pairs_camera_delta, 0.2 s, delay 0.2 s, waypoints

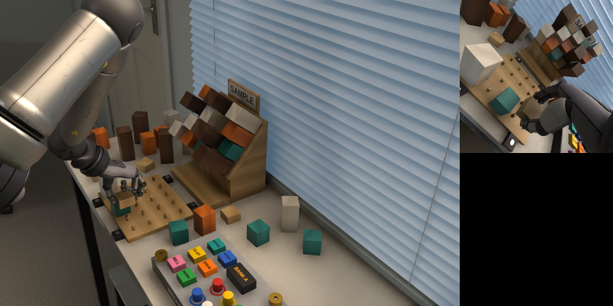R -232 98 990, 1 86 51, 84 -28 46, 31, tips 13 16 104, 20 60 105, 5 60 105, -9 36 47. Base. Camera 1390, 0 -86 -51

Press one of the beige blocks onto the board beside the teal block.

position x=+0 y=+17 z=+11 grip=-15 thumb thumb_x=+1 thumb_y=+16 thumb_z=-4 index index_x=-2 index_y=-9 index_z=-2 middle middle_x=+0 middle_y=-9 middle_z=-3 ring ring_x=+0 ring_y=+0 ring_z=+0 | base forward=+0 left=+0 turn_left=+0.0
